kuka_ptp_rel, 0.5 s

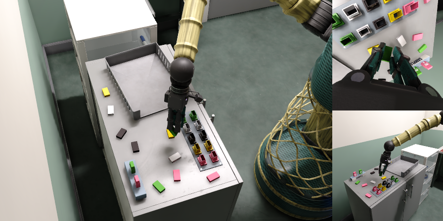R joints 133 44 34 104 -64 -46 -81, 791 -287 99, 24 18 -95, 84 45 30, 23. Torso joints 533. Base. Camera 1398 350 1264, -41 -47 -78, -77 64 2

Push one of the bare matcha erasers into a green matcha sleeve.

PTP_REL {A1 12.23, A2 -5.10, A3 -12.48, A4 21.99, A5 -41.07, A6 1.03, A7 17.73}
GRIP(13.0)
SET_torso({t1 1.1})
